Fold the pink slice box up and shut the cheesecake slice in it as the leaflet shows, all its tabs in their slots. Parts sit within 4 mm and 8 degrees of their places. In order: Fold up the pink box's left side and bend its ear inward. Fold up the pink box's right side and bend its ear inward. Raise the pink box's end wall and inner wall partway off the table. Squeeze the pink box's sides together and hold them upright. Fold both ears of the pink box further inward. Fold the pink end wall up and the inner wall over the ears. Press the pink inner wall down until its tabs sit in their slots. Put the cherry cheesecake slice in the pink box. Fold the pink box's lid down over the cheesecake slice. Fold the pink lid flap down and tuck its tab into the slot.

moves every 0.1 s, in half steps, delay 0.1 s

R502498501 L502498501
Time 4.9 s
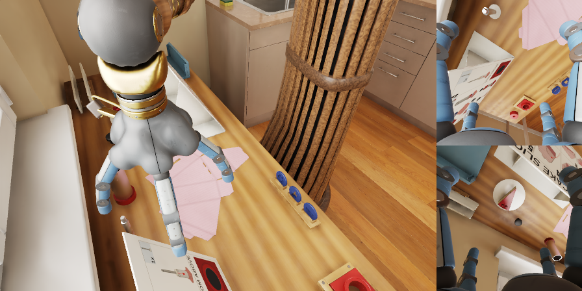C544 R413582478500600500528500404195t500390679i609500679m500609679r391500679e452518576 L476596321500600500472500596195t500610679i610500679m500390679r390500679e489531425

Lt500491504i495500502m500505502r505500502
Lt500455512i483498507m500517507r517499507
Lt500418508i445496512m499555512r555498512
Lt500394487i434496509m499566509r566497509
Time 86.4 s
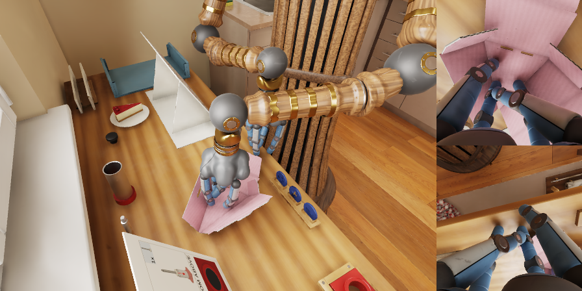C544 R533655412498600498446497416000t500527661i532505689m499535690r468503690e487603505 L500656362494600500589506545000t500472660i533495690m499463690r471496687e606576384

R496500493498500501500t500501499 Lr483501504
R499500498488500508500 Li501500501r483501504
R500500500479498515500t500501499 Li500500501r490501503
R499502503475498517500t500501499 Li502500501r483501504
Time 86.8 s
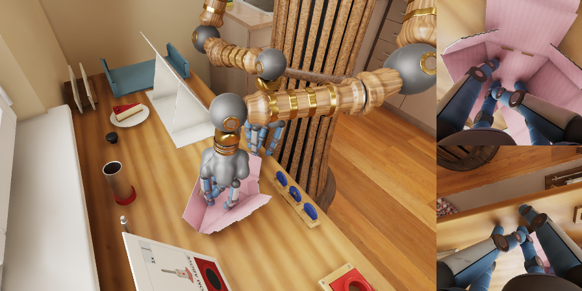C544 R532656411494600492447490416000t500526662i532505689m499535690r468503690e484602506 L500656362494600500589506545000t500472660i532495690m499463690r469496687e606576384

R501502502475498517500t500504496 Li502501500r491501503
R499498498475498517500t500505496 Li496501499r485501504
R498492496477496516500t500505496m500497500 Li500500499r486501504
R497490495479496515500t500502498m500498499 Li499499499r487501504
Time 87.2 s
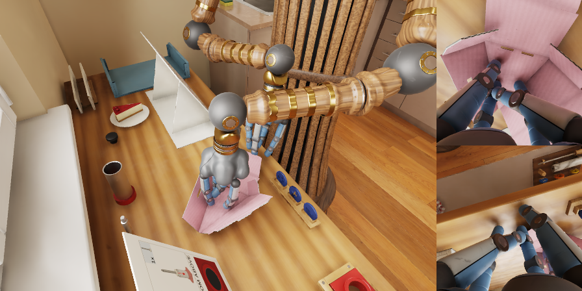C544 R531655410482595474451468419000t500526662i532505689m499533690r468503690e476598507 L500656362494600499589506545000t500472660i526495689m499463690r470496688e605576384

R494490492476496514500t500501498e482490505 Li507499501r489502503
R487488484472496516500t500502497e479488504 Lr491502502
R485484479473496518500t500500499m501499499 Lr489502503
R484492477482494513500t500505494m500498499 Lr488502503
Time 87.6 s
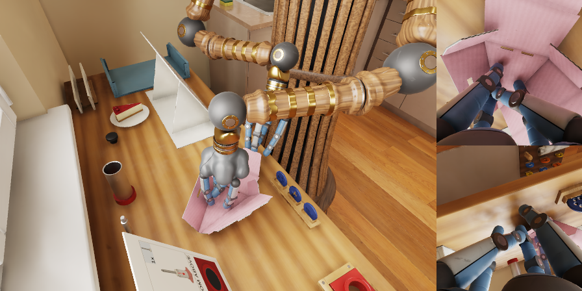C544 R529652407472585456458448426000t500526662i532505689m499532689r468503690e471596508 L500656362494600498589506545000t500472660i524495688m499463690r471496689e605575384

R485504479488492508500t500503497m500498499 Lr487502503
R486514480482490509500t500503497m500499500
R483520479473488513500m501501500
R483522475470490515500m500501500
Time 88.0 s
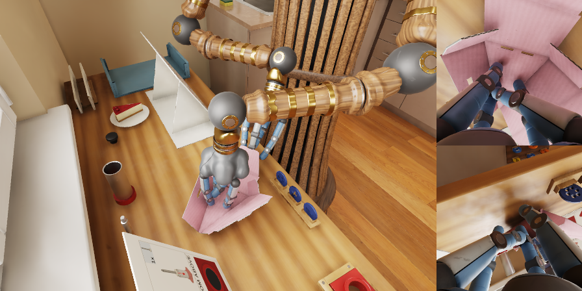C544 R525654401468573440470432433000t500526660i532505689m499532689r468503690e466593507 L500656362494600498589506545000t500472660i524495688m499463690r472496689e605575384

R483522471468494516500m500501500 Lr486502503
R485518465473496513500m500499500 Lr485501503
R483512462482498509500m500499500
R482504460491502504500 Lr480501503
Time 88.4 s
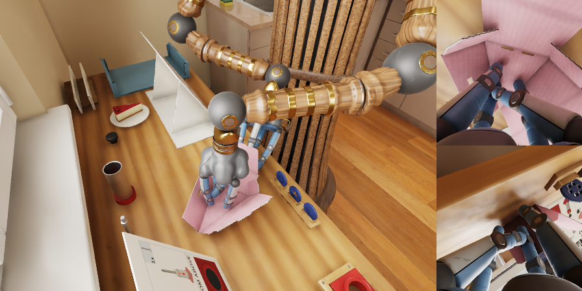C544 R521657394464558427479419446000t500527660i532505689m499533689r468503690e466592505 L499656362494600498589506545000t500472660i524495688m499463690r471497689e605575384

R486500462498506501500m500498499 Lr479501503
R488492468507510496500 Lr480501503
R491486473513510494500 Lr482501502
R493486477515508490500m500500501
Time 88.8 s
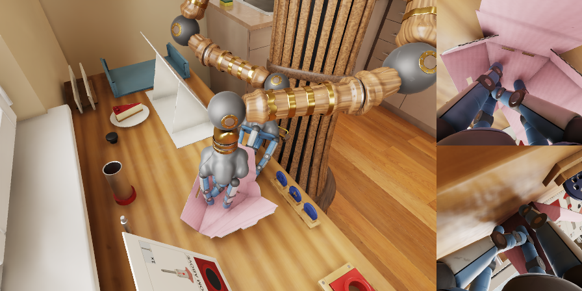C544 R517656386460560431474420445000t500527660i532505689m499532688r468503690e470595503 L499656362494600499589506545000t500472660i524495688m499463690r471496690e605575384

R495488485515504490500t500501499
R505492511509500496500t500502498m500499500 Lr481501502
R521498537504494498500
R534498559505490497500 Lr479501502
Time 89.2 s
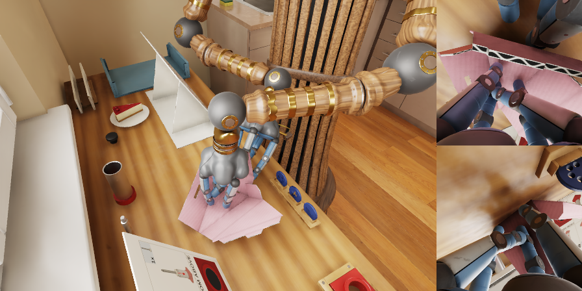C544 R518655387462567436470426440000t500527660i532505689m499533689r468503690e469594504 L499656362494600499589506545000t500472660i524495688m499463690r472497689e605575384

R540494571511488495500t500501499m500501500 Lr478501502
R548484577520492490500t500502498m500498499 Lr478502502
R548476572525498487500t500501499m500498499 Lr477502502
R531482545518500491500t500502498 Lr477502501
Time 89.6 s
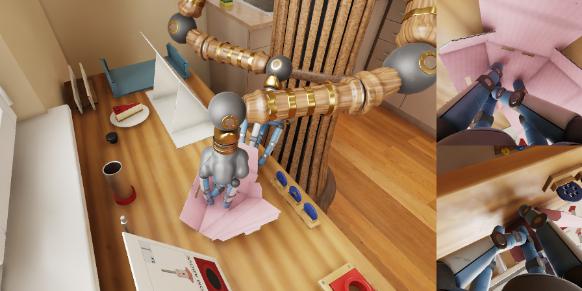C544 R527653402471575441471434431000t500527660i532505689m499533688r468503690e465592507 L499656362494600499589506545000t500472660i524495688m499463690r471496689e605575384

Rt500501499m500500501 Lr476502501
R503500501t500502498
Rt500502499m500498500 Lr478502501
R503498501501500502500t500503498m500495499 Lr480502502
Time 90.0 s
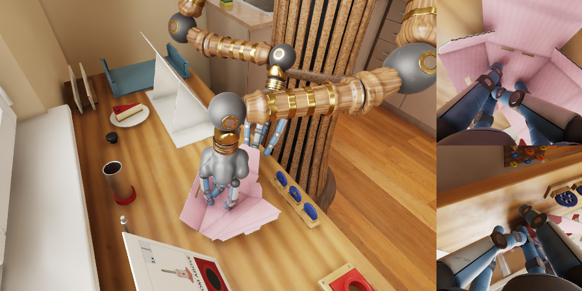C544 R529651406473579445469438428000t500527660i532505689m499535690r468503690e466592507 L499656362494600499589506545000t500472660i524495688m499464690r467497687e605576384

R502488508505494502500t500502498m500499499 Lm500503500r482501503
R500478513512488501500t500501499
R496468518518480500500t500501499 Lm500505499r487501504
R491462522521474501500t500496504e466476495 Lm500508498r489501504
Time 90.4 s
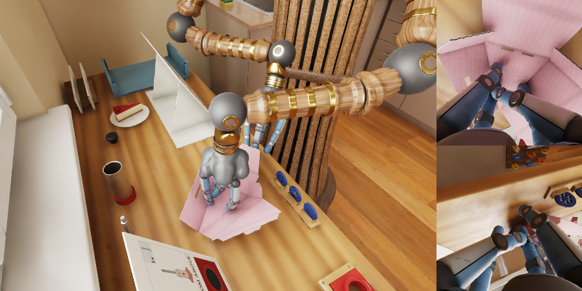C544 R529648408476582448474443422000t500528659i532505689m499535689r468503690e462590506 L500656362494600499589506545000t500472660i524495688m499463691r460497687e605576384

R491456522523472502500t500497503 Lm500506499
R490456521522470500500m500498500 Lm500504499r491500503
R489456519521468498500t500504497m500495500 Lt500499499m500503499r491500503
R488456517521468498500t500505496 Lr492500503
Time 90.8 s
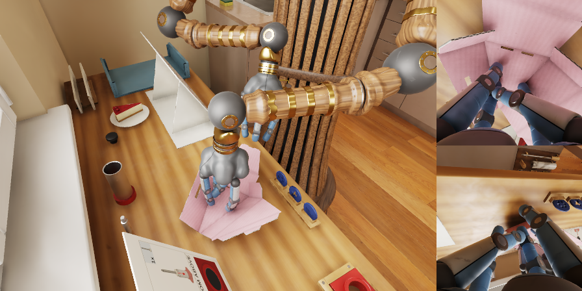C544 R527639413486589458493456410000t500525662i532505689m499534689r468503690e453583504 L500656362495600498589506545000t500472660i524495688m499464690r460497689e605575384

R485456514521468498500m500495499 Lr492499503
R483458511519468497500t500503497m500498500 Lm500501500r492499502
R482458509518468495500 Lt500500499r491499502
R481458507518466495500m500498500 Lr495499501
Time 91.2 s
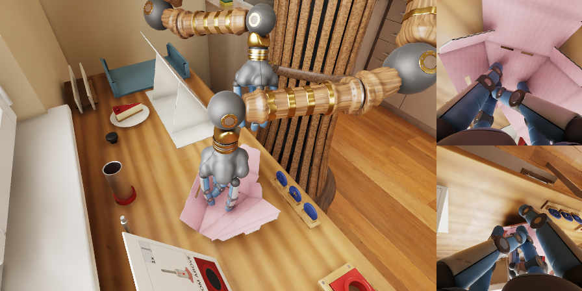C544 R524630417497595469515470406000t500527661i532505689m499535690r468503690e444574501 L500655362495600498589506545000t500472660i524495688m499463690r462497691e605575384

R479458504515466495500t500501499m500498499 Lr497499501
R478460500515466495500 Lt500501501m500503499r496499501
R476460496514466493500t500501499 Lt500502502
R475460495513466494500
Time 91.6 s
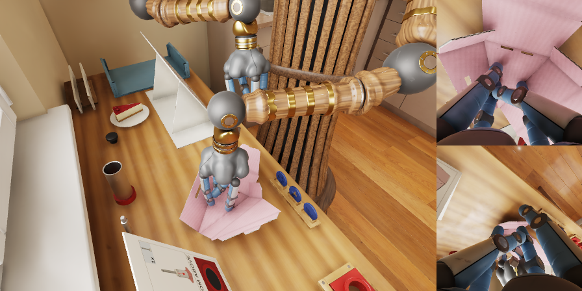C544 R519621418507598481539479410000t500527661i532505689m499535690r468503690e435563498 L500656362495600497589506545000t500474661i524495688m499464690r463497691e605575384

R471460492512466492500 Lt500500501m500502500r498498500
R470460490511466490500m500498500 Lm500502500
R469462487509466491500 Lt500499499r498498500
R467462483509464491500 Lt500496496m500503499r496498500
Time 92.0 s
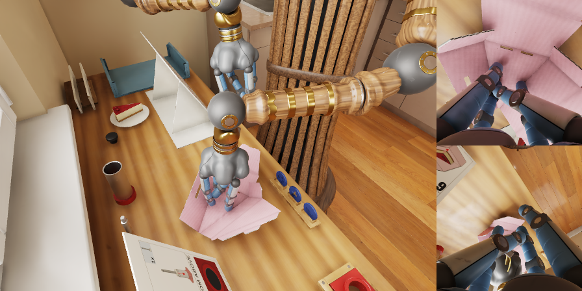C544 R512611416518598493562483424000t500526662i532505689m499535690r468503690e428552495 L500656361495600498589506545000t500474662i524495688m499465690r465497691e605575384

R463464480508464489500 Lr499498500
R463464476505464488500 Lt500499499r496498500
R461466472505466488500 Lt500499499m500502500r498498500
R458466470504466489500 Lr496498500
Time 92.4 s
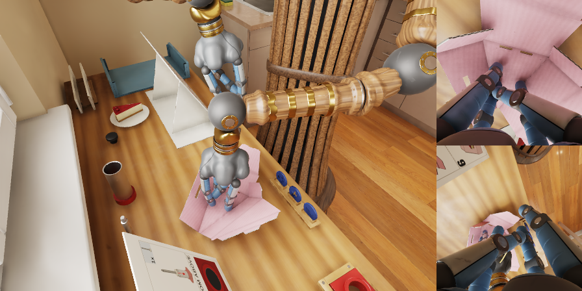C544 R505604412526597503578481440000t500526662i532505689m499535690r468503690e424543492 L500656361495600498589506545000t500473661i524495688m499465690r466497690e605575384

R456466466504464489500 Lt500499499r498498499
R456468462501464488500 Lm500504499r496498499
R455470455501464488500 Lt500496496r498498499
R452472453499466489500 Lr495498499
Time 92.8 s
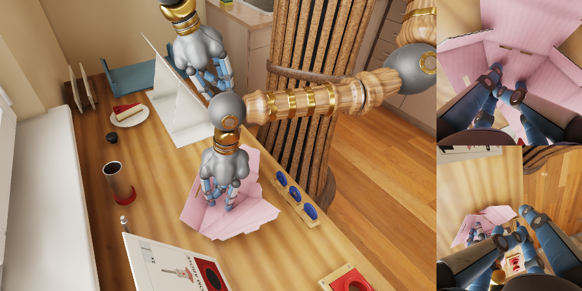C544 R495597404532594512589474462000t500526662i532505689m499535690r468503690e423537486 L500656361495600497589506545000t500474661i524495688m499465690r464497691e605575384

R452474448499466489500 L505516506501500511500t500496496r497498498
R450476445496464488500e508472445 L506516508496500520500t500496496m500503500r500498498
R452476439496464488500e511470441 L509516509494500523500t500496496r502498499
R452478435496464491500e516472434 L509516509494502523500
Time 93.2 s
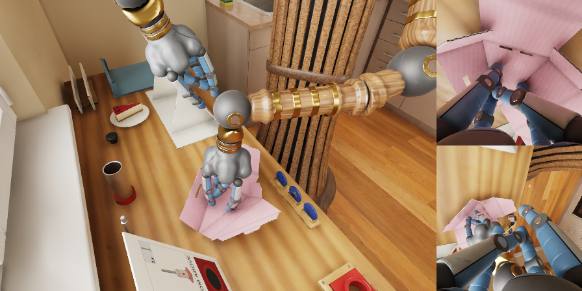C544 R483591393537591521593465487000t500526662i532505689m499535690r468503690e424531475 L500656361487599493588514545000t500472660i524495688m499464691r462497688e613580387

R452486430494464492500e522476428 L507516510494502523500m500503499r503498501
R452490428492466493500e527476424 L504516509494500523500m500504499r503498501
R457494423490466494500e533474419 L504516509496500522500m500503499r504498501
R461502419490464494500e542476414 L504518509495502521500m500504499
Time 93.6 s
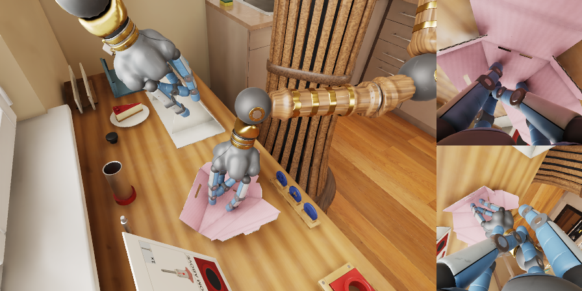C544 R473588378537589527590458513000t500526662i532505689m499535690r468503690e430525459 L501656362473595484584532544000t500472660i524494688m499463691r464496689e624588394

R468508415489464496500e551476410 L501516506498502514500r504499500
R479516414487464500500 L498514505m500503499r501502500
R493526414486464503500 Lt500497497i509501501r503503499
R505536417487466505500 Li510501501m500502499r504503499
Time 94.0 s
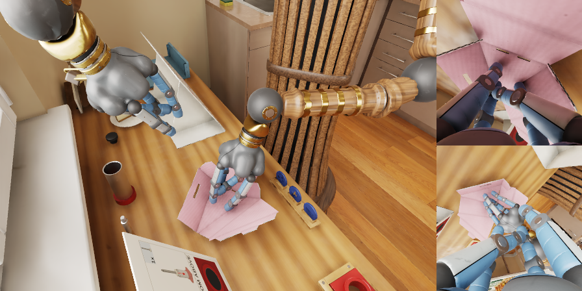C544 R466590359534589530580456540000t500526662i532505689m499535690r468503690e442522440 L502657362466592480582539542000t500472660i525494688m499464690r466493690e628590397

R521546422484466508500 Li511501501m500501500r504504499
R538556429483468511500 Li511501501m500501500r502505500
R554562442487470513500e574504443 Li512501501
R562564451487474513500 Li513501500m500501500r502506500
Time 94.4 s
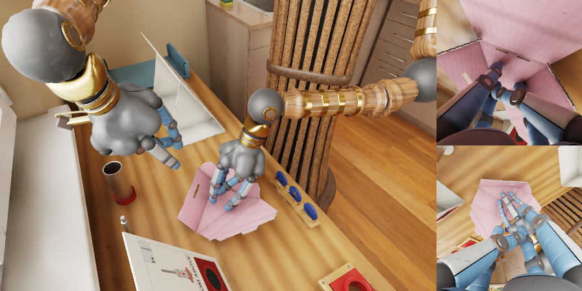C544 R472601342523593528569464563000t500526662i532505689m499535690r468503690e458522425 L502657362466592481582539542000t500472659i526494689m499463690r466493689e628590397

R570562460487478513500 Lr505507500
R574564469488480513500 Li511502501r505507499
R574562478488482513500 Lr505508500
R572558484490484512500 Li505502502r504509499
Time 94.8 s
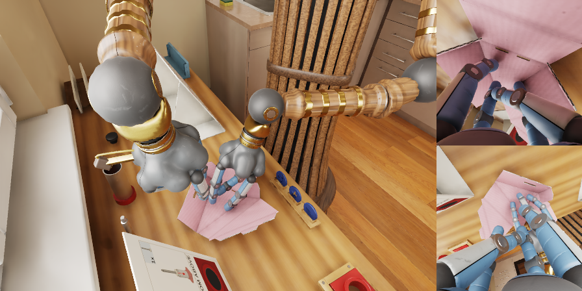C544 R488617333509597523559476577000t500526662i532505689m499535690r468503690e469527419 L502656362465592481582540542000t500471659i534494688m499462691r468493690e628590397

R563546488492488511500e546516479 Li504502502m500503499
R551536494495492507500e538510483 Lr512509497
R529520499 Lt500497497m500502500r502509499
Li504503502m500502500
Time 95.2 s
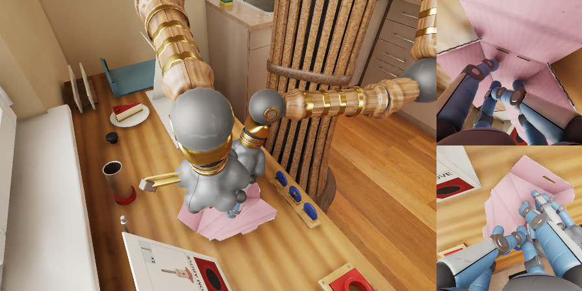C544 R499624331502598520555482582000t500526662i532505689m499535690r468503690e476530416 L502657362465592482582540542000t500471659i533494688m499463690r477496688e628590397

R497498504498500501500 Lt500497498i510503503r493507501
Lt500499500i509503503m500504499r491507501
Lt500499499i507503502r490506501
Lt500499499i505504502r489505501
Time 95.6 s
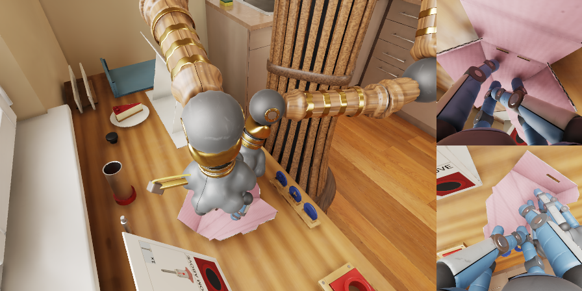C544 R499625331501598520554483582000t500526662i532505689m499535690r468503690e476530416 L501656362464592482582540542000t500471660i532494689m499463690r478498688e628590397

Li504504501m500503500r488505501
Li504504501m500502500r487505500
R497500504 Lt500499499i504504501m500503499
Lm500506499
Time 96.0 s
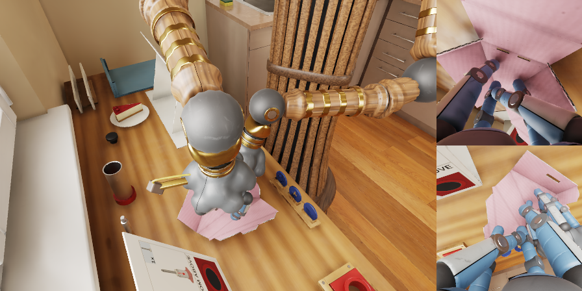C544 R499625331501598520555483582000t500526662i532505689m499535690r468503690e476530416 L501656363464592482582540542000t500471660i531494689m499462691r472498686e628590397

Lm500504499r490504502
Lm500503499r492504502
Li507504502m500504499r489504503
Rt500490507i506495501r494497501 Lt500499499i508504502m500502500r492503503
Lr489503504
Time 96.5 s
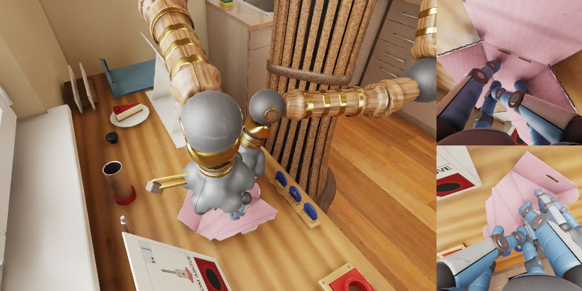C544 R499625331501598520555483582000t500526662i532505690m499535690r468503690e475530416 L501657363464592483581540542000t500471660i530494689m499463690r471498686e628590397

Rt500490507i506496501r494498501 Li509505502r492503504
Rt500490506i506499500r494499500 Lm500505499r491503504
Rt500489506i506500500r494500500 Lt500499499r492503503
Rt500489506i506500500r494500500 Lr493503503
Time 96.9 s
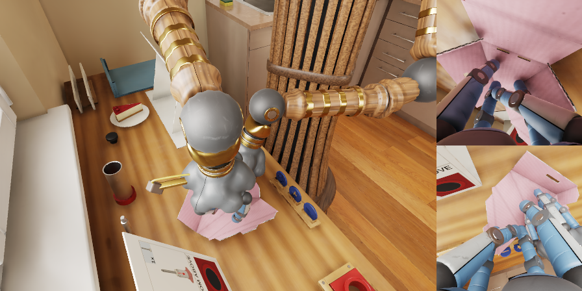C544 R499625331501598520555483582002t500511672i539500690m499533690r461500691e476530416 L502656362465592482581540542000t500472660i532494690m499463691r472497688e628590397

Rt500489505i506500500r494500500
Rt500489505i506500500r494500500 Lt500499499m500504499r492503503
Rt500489505i506500500r494500500 Li506505501r487503503
Rt500489504i506500499r494500500 Lm500503499r487503503
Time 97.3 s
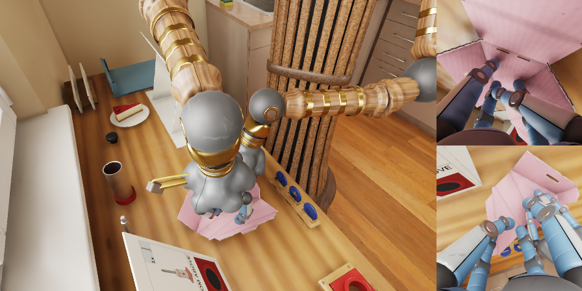C544 R499625331501598520555483582018t500495680i548500690m499533690r452500691e476530416 L502656363465592482581540542000t500472660i533494690m499464690r473497689e628590397

Rt500489504i506500499r494500499 Lt500500499r484503503
Rt500489503i506500499r494500499 Lm500501499
Rt500489503i506500499r494500499 Lr495504501
Rt500488503i506500499r494500499 Lt500498498r494505501
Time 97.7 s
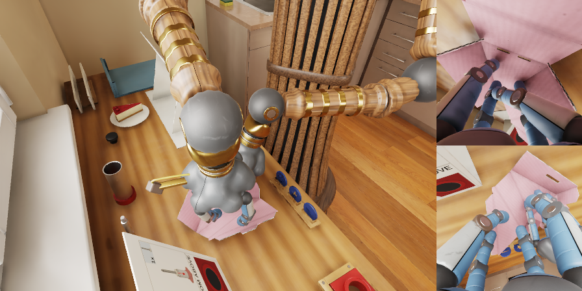C544 R499625331501598520555483582033t500481684i554500689m499533690r445500690e476530416 L501656362465592482581540542000t500472660i533495690m499464690r467495690e628590397

R500504504498508501500t500488502i506500499r494500499 Lt500499499m500507498
R500514504496520506500t500488502i506500499r494500499 Li505505501r493506501
R501522506494528510500t500488501i508500499r494500499 Lt500499499r491506501
R503526505495532512500t500488501i509500499r494500498 Lt500499499i504505501r490506501
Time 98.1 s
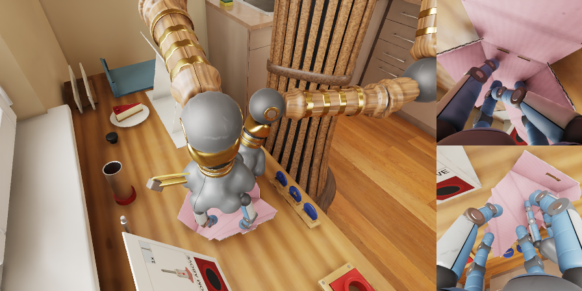C544 R499627331500598518563486576046t500467687i561500688m499533690r439500688e474531418 L501656362465592481581540542000t500472659i533495690m499467689r466495690e628590397

R501536506496524509500t500488500i509500499r493500499 Lm500504499r491507501
R500556504497510504500t500488500i510500499r491500499 Lr492507501
R493558508t500488500i510500499r489500499 Lm500503499r492507501
R481542516499498498500t500488499i510500498r490500499e501516506 Li504504501r494507501
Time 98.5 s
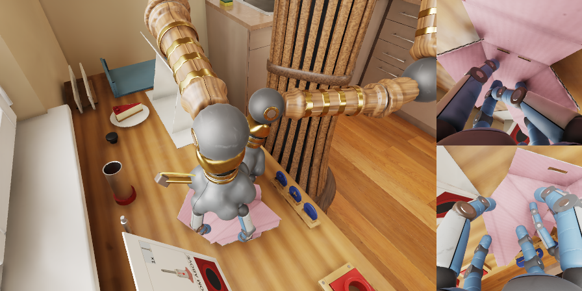C544 R499637332498599516574491567062t500451687i572500687m499533690r431500687e477537419 L501656363465592482581540542000t500472659i532495689m499467689r464495690e628590397

R470524524498494496500t500488498i510500498r490500498 Lr495508501
R463518530496490493500t500490497i510500498r490500498 Lm500502500
R462522531496484488500t500492496i511500498r490500498 Lr496508502
R463526528497480486500t500496496i510500497r489500498 Lr497508502
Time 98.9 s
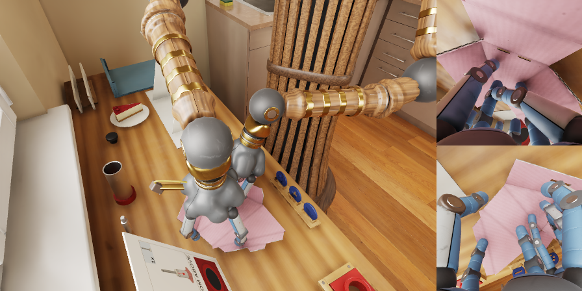C544 R492643337501599514569489571076t500437684i584500684m499533690r418500685e468540425 L501656362464592482581540542000t500472659i533495689m499466689r464495689e628590397

R468528525499478485500t500502496i510500497r490500497 Lm500505499
R472528521499478485500t500506497i510500497r490500497 Lr497509501
R482520513499484489500t500505498i510500497r490500497 Lt500500499m500501500r492509501
R492508506r491500497 Li503504501r494509501
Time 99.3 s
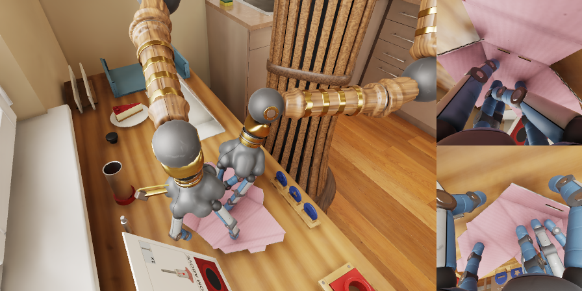C544 R486649342510599514555483582074t500439680i597500681m499533690r406500682e465544429 L501656363465592481581540542000t500472659i532495689m499467689r466496691e628590397

R499500503 Lt500500499r495509500
R501498502500500500500 Lt500499500m500501500
Rr498500499 Lt500499499r496509500
Lt500499500i505503501r495509500
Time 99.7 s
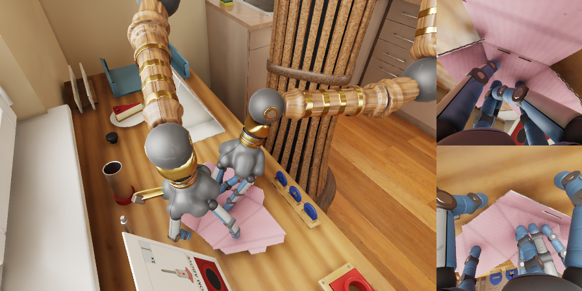C544 R485649342511598514554483583073t500440679i602500679m499533690r399500679e464544430 L501656363464592482582540542000t500473660i531495689m499465690r466496690e628590397

Lt500499499m500501500r497509500
Ri495500500r506500501 Lr494509500
Ri485500503r515500503 Lr497509499
Ri485500503r515500503 Lm500501500r494509500
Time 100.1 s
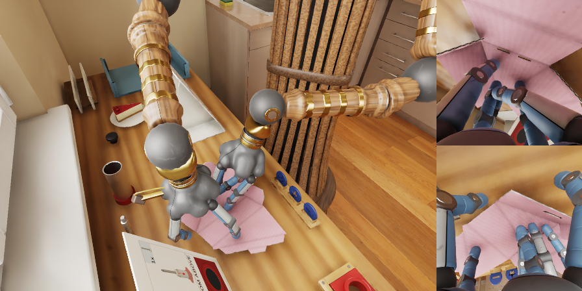C544 R485649342511598514554483583073t500440679i598500680m499533690r401500679e464544430 L501656362464592483582540542000t500472659i532495690m499464690r467496690e629590397

R501500502i485500502r515500502 Lr493509499
Ri485500501r515500501 Li502503501r496509498
Ri485500501r515500501 Lt500498499m500502500r497509498
Ri485500500r515500500
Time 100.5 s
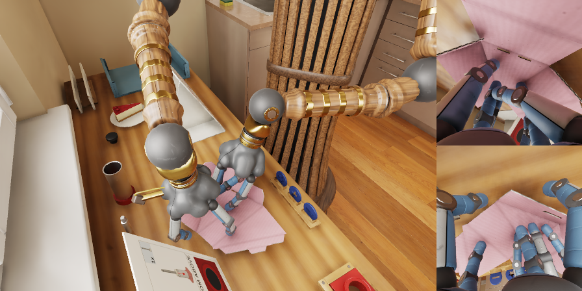C544 R485650342511598514554483583073t500440679i579500682m499533690r421500682e465544430 L501656363464592482582540542000t500472659i531495690m499463690r463496688e628590397

Ri485500500r515500500 Li506502501m500503500r500509500
Ri485500499r515500499 Lt500499499m500505499r502509501
Ri485500498r515500498
Ri485500498r515500498 Lt500499499i504502501r503509501
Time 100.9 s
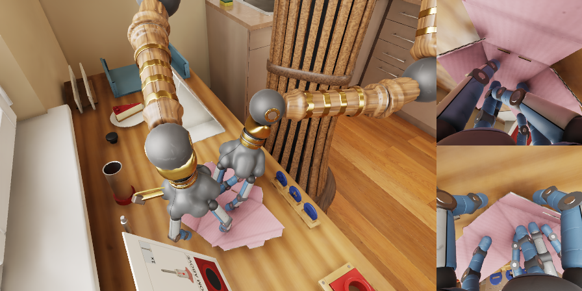C544 R485650342510598514554483582073t500440679i560500682m499533690r440500682e465544430 L501656362464592483582540542000t500472660i532495690m499463691r463497688e629590397

Ri487500497r513500497
Lt500499499r503509500
Rr504500499 Lr503509500
Lm500503499r503509500
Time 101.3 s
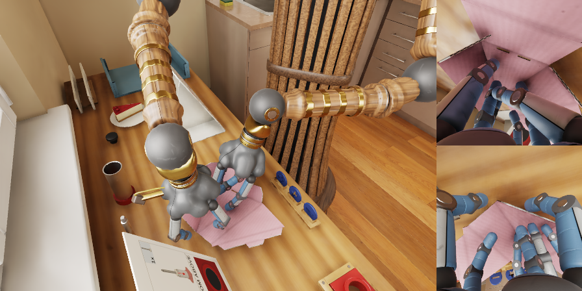C544 R485650342510598514554483583073t500440679i546500679m499533690r454500679e465544430 L501656362464592482582540542000t500472660i533495690m499464690r465496689e628590397

Lt500500499r504509500
hold
Lt500499499m500501500r504509500
Lm500501500
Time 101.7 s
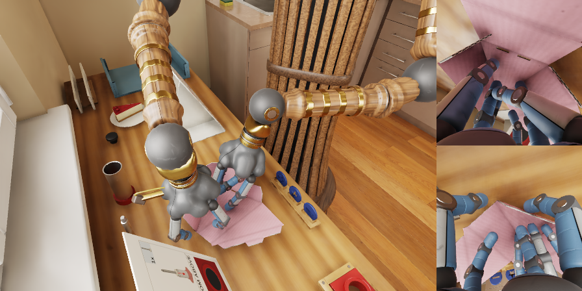C544 R485650342510598514554483583073t500440679i546500679m499533690r455500679e465544430 L501656362465592482582540542000t500473660i533495690m499465690r466496690e628590397

Lr504509499
Li502502500r502509500
hold
R499494503 Li501501500
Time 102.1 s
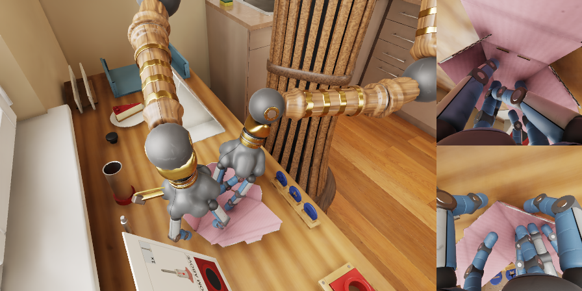C544 R485650342510598514554483582073t500440679i546500679m499533690r455500679e465544430 L501656362465592481582540542000t500472660i534495690m499463690r467496690e628590397

R499478503 L500512504i500501500
R500460500501502502500 L500508504
R507448496501506506500e492468488 L500500504
R517442489501512515500 L501494506i499501500
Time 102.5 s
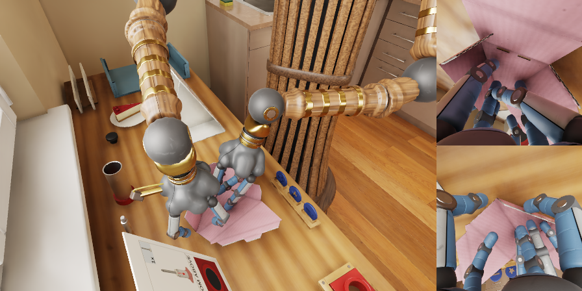C544 R485644341510599514555483582073t500440679i545500679m499533690r455500679e461540430 L501656362465592482582540542000t500472660i533496690m499463690r467497690e628590397

R525442483503518523500 L501490511t500498499i499500500m500503500
R530450480505522527500 L503492514i499499500r501504499
R534462478504522530500 L502496517t500499499i499499500m500505499r497496500
R531474478505522531500 L501504515m500504499r498492500
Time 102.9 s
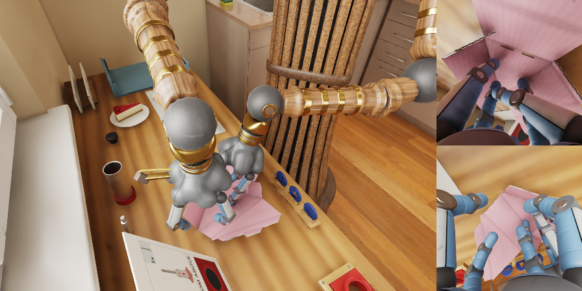C544 R490633337494599515568493573073t500440679i545500679m499533690r455500679e467533422 L501655364465592483582539542000t500472660i533495690m499462691r470505689e628591397

R528484479505522529500 L501512511r499493500
R523492484503518523500 L502516504t500500499m500504499
R512496492 L501512502
R502498499500502504500 L499514503t500499499
